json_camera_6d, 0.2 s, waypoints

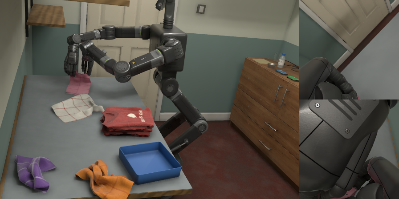R -491 -165 2030, -14 90 41, 10 43 -90, 0, tips 16 43 122, 22 59 125, 4 57 125, -12 53 122, -27 55 109. L -391 -173 2056, -13 92 36, 6 37 -93, 0, tips 15 -40 126, 18 -48 125, 5 -49 127, -12 -47 122, -28 -49 109. Base. Camera 784, 13 -91 -40
{"right": {"position": [-0.491, -0.165, 2.030], "rotation": [0.986, 0.080, 0.147, 0.099, 0.428, -0.898], "gripper": 0.000, "thumb": [0.016, 0.043, 0.122], "index": [0.022, 0.059, 0.125], "middle": [0.004, 0.057, 0.125], "ring": [-0.012, 0.053, 0.122], "little": [-0.027, 0.055, 0.109]}, "left": {"position": [-0.391, -0.173, 2.056], "rotation": [0.989, 0.102, 0.107, 0.062, 0.371, -0.926], "gripper": 0.000, "thumb": [0.015, -0.040, 0.126], "index": [0.018, -0.048, 0.125], "middle": [0.005, -0.049, 0.127], "ring": [-0.012, -0.047, 0.122], "little": [-0.028, -0.049, 0.109]}, "base": [0.000, 0.000, 0.000]}

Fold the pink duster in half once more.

{"right": {"position": [-0.487, -0.169, 2.016], "rotation": [0.986, 0.078, 0.145, 0.102, 0.401, -0.910], "gripper": 0.000, "thumb": [0.017, 0.055, 0.117], "index": [0.021, 0.048, 0.121], "middle": [0.004, 0.053, 0.123], "ring": [-0.012, 0.053, 0.122], "little": [-0.027, 0.055, 0.109]}, "left": {"position": [-0.388, -0.180, 2.039], "rotation": [0.989, 0.099, 0.107, 0.067, 0.344, -0.937], "gripper": 0.000, "thumb": [0.017, -0.067, 0.115], "index": [0.020, -0.036, 0.119], "middle": [0.005, -0.040, 0.122], "ring": [-0.012, -0.048, 0.122], "little": [-0.027, -0.049, 0.109]}, "base": [0.000, -0.001, 0.000]}
